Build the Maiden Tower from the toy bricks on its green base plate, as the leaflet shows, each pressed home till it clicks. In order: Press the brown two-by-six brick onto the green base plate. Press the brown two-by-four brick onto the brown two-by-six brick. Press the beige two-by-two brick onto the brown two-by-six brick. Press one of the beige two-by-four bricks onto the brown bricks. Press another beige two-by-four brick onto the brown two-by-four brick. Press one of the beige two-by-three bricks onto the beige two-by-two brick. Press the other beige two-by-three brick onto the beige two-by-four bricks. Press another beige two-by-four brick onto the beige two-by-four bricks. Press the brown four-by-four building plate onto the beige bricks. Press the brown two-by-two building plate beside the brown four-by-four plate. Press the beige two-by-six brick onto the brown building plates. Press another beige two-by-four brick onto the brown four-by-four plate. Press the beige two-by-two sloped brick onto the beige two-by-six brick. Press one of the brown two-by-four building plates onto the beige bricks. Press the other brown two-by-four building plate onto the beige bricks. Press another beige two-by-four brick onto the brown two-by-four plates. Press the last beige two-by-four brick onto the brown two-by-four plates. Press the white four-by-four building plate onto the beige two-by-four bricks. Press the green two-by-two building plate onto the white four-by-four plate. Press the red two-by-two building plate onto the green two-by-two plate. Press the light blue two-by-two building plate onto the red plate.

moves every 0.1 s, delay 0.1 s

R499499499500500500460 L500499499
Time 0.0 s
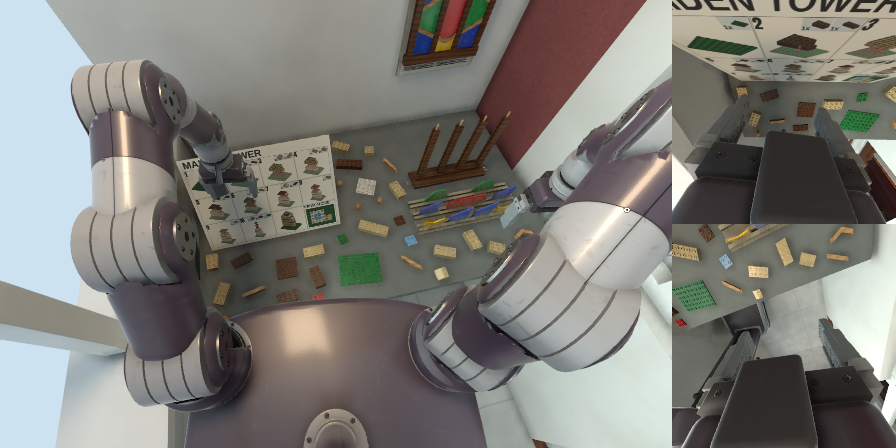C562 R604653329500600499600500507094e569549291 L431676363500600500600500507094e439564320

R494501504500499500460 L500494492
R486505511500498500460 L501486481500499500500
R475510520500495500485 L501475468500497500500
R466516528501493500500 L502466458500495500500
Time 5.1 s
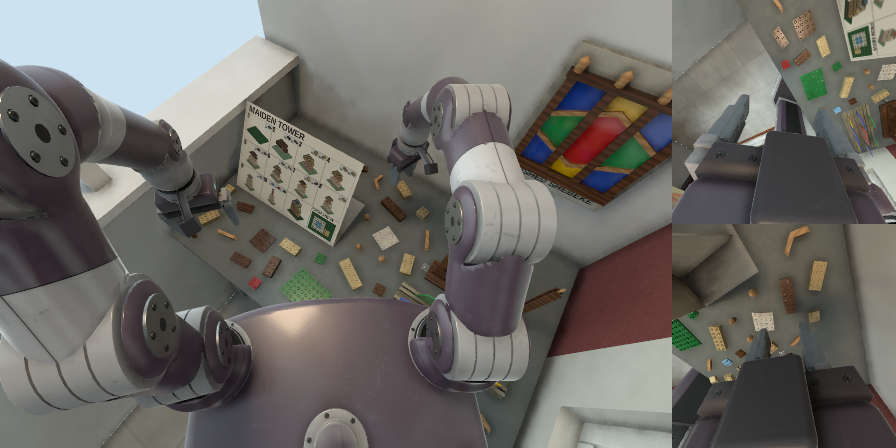C562 R545684382500600500579500561043e543579330 L433643322500600500597500524094e444534277

hold
hold
hold
hold
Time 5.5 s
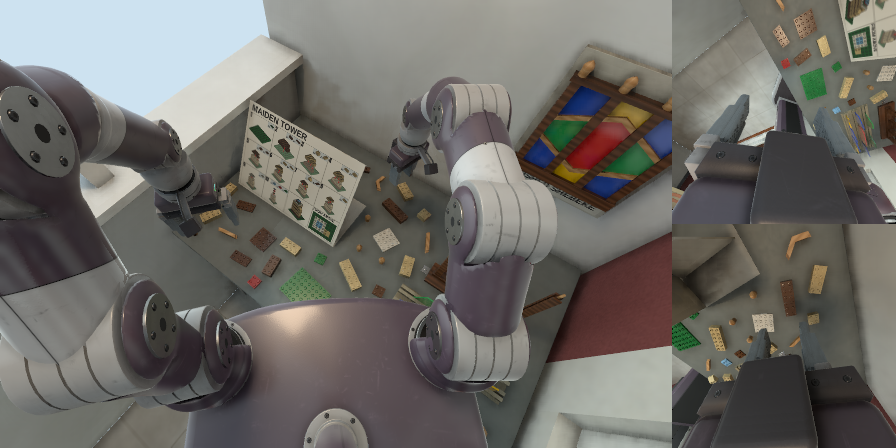C562 R545684381500600500579500561043e545579330 L434643322501600500597499524094e445534277

hold
R501501499 L501501499
R500506499e500507500 L500506499e500507501
R499512499e500514500 L499513498e500514500
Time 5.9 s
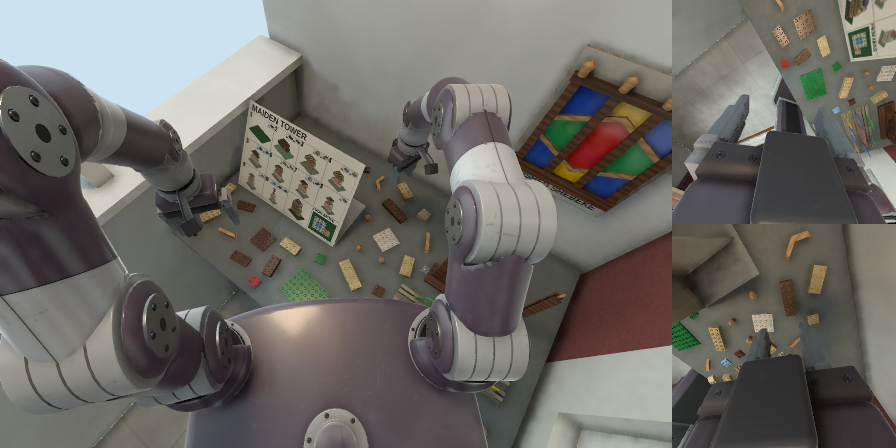C562 R545684381500600500579500561043e544579330 L434643322500600500597500524094e445534277

R499518499e500520500 L499519499e500520500
R500523499e500524501 L500523499e499523503
R500526499e500525502 L501525499e499523504
R500523499e500524501 L501523499e500522503
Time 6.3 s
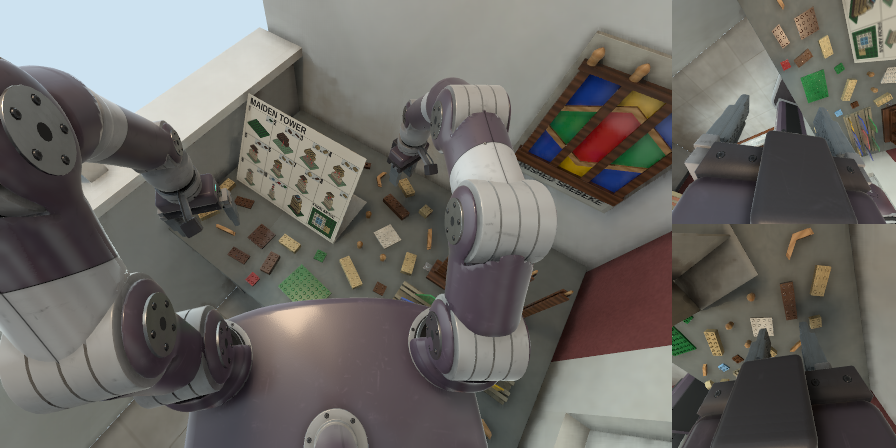C562 R545685382500600500579500561043e544580330 L434644322501600500597499524094e445534278

R500520499e500521500 L500520499e500521501
R500520499e500521500 L500520498e500521500
R500520499e500521501 L500520498e500521500
R500520499e500522500 L500521499e500522501
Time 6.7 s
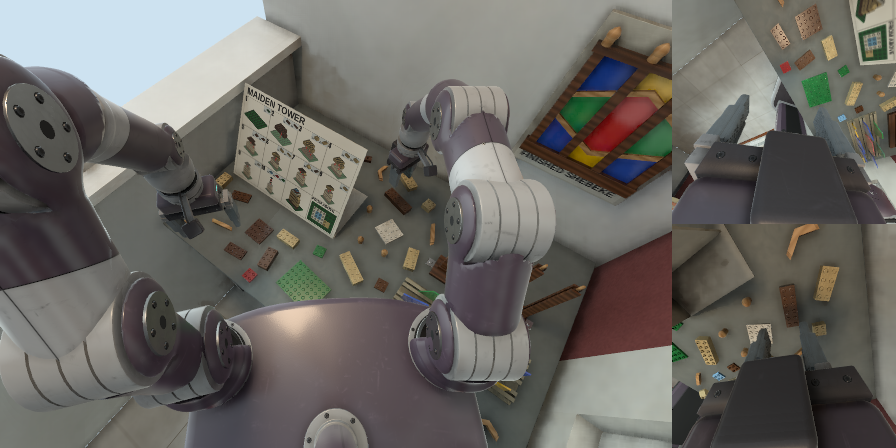C562 R545686381500600500579500561043e544580330 L434645322501600500597500524094e445535278

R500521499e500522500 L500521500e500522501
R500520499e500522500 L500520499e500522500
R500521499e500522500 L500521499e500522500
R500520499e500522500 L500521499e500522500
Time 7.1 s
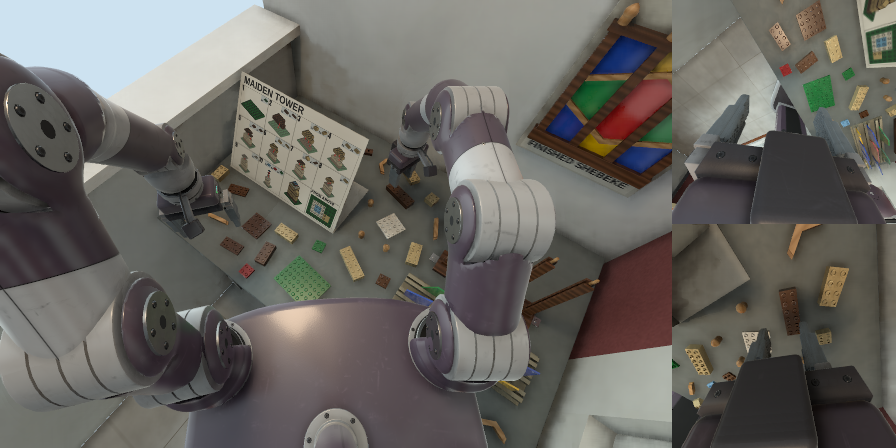C562 R545686381500600500579500561043e544580330 L434645322501600500597500524094e445535278

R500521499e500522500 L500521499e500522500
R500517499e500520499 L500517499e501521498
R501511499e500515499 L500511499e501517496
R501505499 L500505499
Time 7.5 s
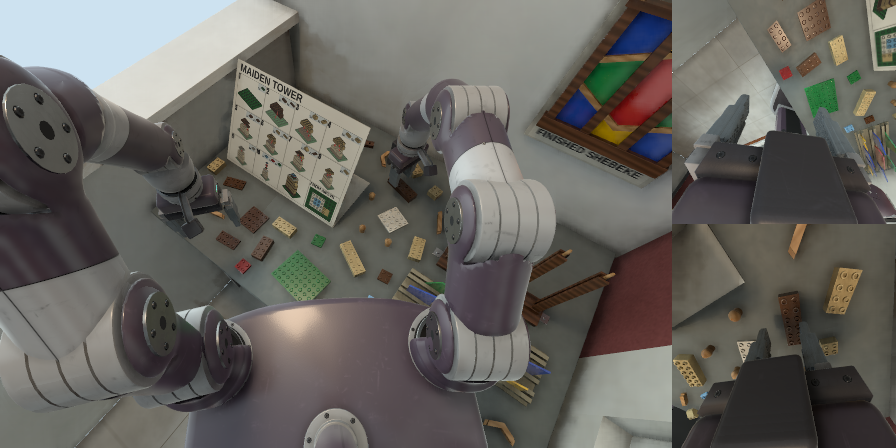C562 R545685381500600500579500561043e544580330 L434644322501600500597500524094e445534278

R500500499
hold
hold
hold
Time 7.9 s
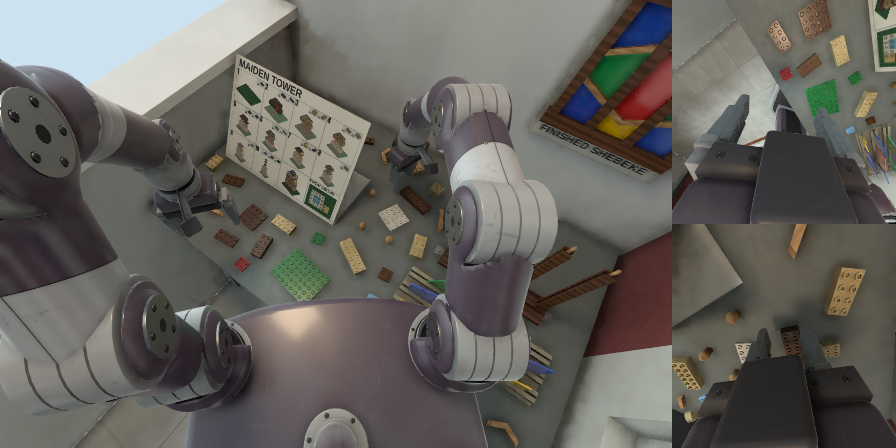C562 R545684381500600500579500561043e544579330 L434643323501600500597500524094e445534277

hold
R508497491
R515496483500499500500
R521496478500498500500
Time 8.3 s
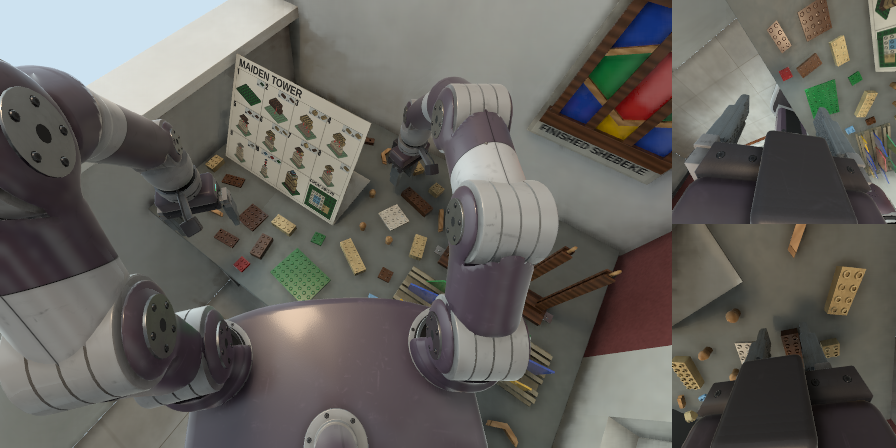C562 R546684380500600500579500561043e545578329 L434643322501600500597499524094e445534277

R522497476500498500500
R517502482
R509507490
R503506496
